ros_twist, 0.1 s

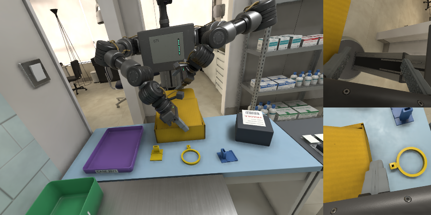R 651 44 80, 10 57 -82, 99 -1 11, 0. L 397 27 198, -51 -57 -64, -79 0 62, 89. Base. Camera 1136 13 464, -87 -10 -49, -3 99 -14

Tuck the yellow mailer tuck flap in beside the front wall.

right_twist: {linear: {x: 0.000, y: 0.000, z: 0.000}, angular: {x: 0.00, y: 0.00, z: 0.00}}
right_gripper: {position: 0.005}
left_twist: {linear: {x: -0.010, y: 0.000, z: -0.089}, angular: {x: 0.01, y: -0.68, z: -0.01}}
left_gripper: {position: 0.090}
cmd_vel: {linear: {x: 0.000, y: 0.000}, angular: {z: 0.00}}
